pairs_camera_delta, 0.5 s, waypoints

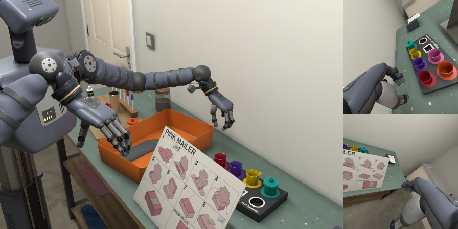R -164 73 902, 2 90 44, 99 6 -16, 96, tips 15 -12 123, 21 106 124, 4 106 125, -13 107 122, -28 104 102. L 199 44 1528, 2 90 44, -80 -26 55, 27, tips 15 -26 125, 24 -68 125, 7 -68 125, -10 -40 66, -21 -39 60. Base. Camera 1783, -2 -90 -44

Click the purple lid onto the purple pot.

R: position x=+0 y=+0 z=+0 | L: position x=+0 y=+0 z=+0 thumb thumb_x=+0 thumb_y=+0 thumb_z=+0 index index_x=+0 index_y=+0 index_z=+0 middle middle_x=+0 middle_y=+0 middle_z=+0 ring ring_x=+0 ring_y=+0 ring_z=+0 little little_x=+0 little_y=+0 little_z=+0 | base forward=+0 left=+0 turn_left=+3.8
